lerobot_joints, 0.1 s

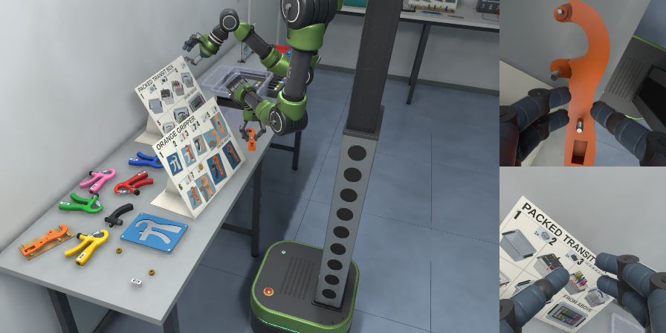R joints -20 9 123 4 -96 58, 612 -91 411, 87 -20 -45, 23 -65 72, 24, tips 0 -21 146, 12 20 147, -12 20 147. L joints -41 2 90 34 -108 64, 320 -62 100, 5 -1 -100, -95 -30 -5, 17, tips 0 15 145, 12 -18 146, -12 -18 146. Torso joints 838. Base. Camera -151 1424 1035, 25 -78 -57, -95 -32 3
{"right_j1.pos": -20.2, "right_j2.pos": 8.6, "right_j3.pos": 123.1, "right_j4.pos": 3.9, "right_j5.pos": -96.2, "right_j6.pos": 58.1, "right_grip.pos": 19, "right_thumb_x.pos": 0.0, "right_thumb_y.pos": -20.8, "right_thumb_z.pos": 145.6, "right_index_x.pos": 11.5, "right_index_y.pos": 19.9, "right_index_z.pos": 146.9, "right_middle_x.pos": -11.5, "right_middle_y.pos": 19.9, "right_middle_z.pos": 146.9, "left_j1.pos": -41.4, "left_j2.pos": 1.5, "left_j3.pos": 89.9, "left_j4.pos": 33.8, "left_j5.pos": -108.3, "left_j6.pos": 64.3, "left_grip.pos": 13, "left_thumb_x.pos": 0.0, "left_thumb_y.pos": 15.4, "left_thumb_z.pos": 144.6, "left_index_x.pos": 11.5, "left_index_y.pos": -18.2, "left_index_z.pos": 146.4, "left_middle_x.pos": -11.5, "left_middle_y.pos": -18.4, "left_middle_z.pos": 146.4, "t1.pos": 837.7, "forward.pos": 0.0, "left.pos": 0.0, "turn_left.pos": 0.0}

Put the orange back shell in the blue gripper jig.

{"right_j1.pos": -20.1, "right_j2.pos": 8.7, "right_j3.pos": 123.0, "right_j4.pos": 3.9, "right_j5.pos": -96.2, "right_j6.pos": 58.1, "right_grip.pos": 19, "right_thumb_x.pos": 0.0, "right_thumb_y.pos": -21.1, "right_thumb_z.pos": 145.7, "right_index_x.pos": 11.5, "right_index_y.pos": 20.1, "right_index_z.pos": 147.0, "right_middle_x.pos": -11.5, "right_middle_y.pos": 20.1, "right_middle_z.pos": 147.0, "left_j1.pos": -33.0, "left_j2.pos": -9.4, "left_j3.pos": 105.4, "left_j4.pos": 33.6, "left_j5.pos": -109.9, "left_j6.pos": 67.4, "left_grip.pos": 1, "left_thumb_x.pos": 0.0, "left_thumb_y.pos": 1.0, "left_thumb_z.pos": 138.6, "left_index_x.pos": 11.5, "left_index_y.pos": -6.3, "left_index_z.pos": 142.4, "left_middle_x.pos": -11.5, "left_middle_y.pos": -5.6, "left_middle_z.pos": 141.5, "t1.pos": 837.8, "forward.pos": 0.0, "left.pos": 0.0, "turn_left.pos": 0.0}
